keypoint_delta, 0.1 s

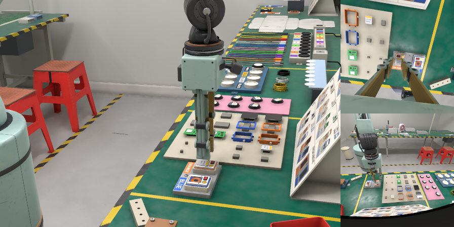R 67 500 1027, 0 100 0, -28 0 -96, 33. Camera 1371, -1 37 93, 100 4 0

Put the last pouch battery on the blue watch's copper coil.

R538496521
